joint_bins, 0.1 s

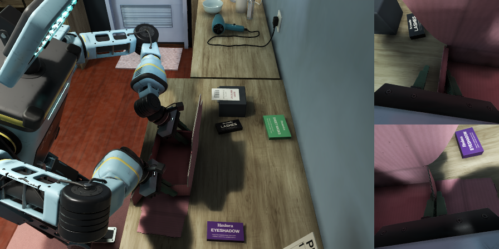R joints 127 26 -128 124 -147 68 -64, 500 -109 31, 65 5 -76, 6 -100 -2, 3. L joints 111 35 -106 119 -144 80 -94, 527 137 36, 62 6 -78, -10 -98 -16, 38. Torso joints 396. Base. Camera 616 -687 914, -7 71 -70, 100 7 -3

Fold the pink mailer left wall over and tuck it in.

128 128 128 128 128 128 128 0 131 129 134 125 146 124 121 84 128 128 128 128
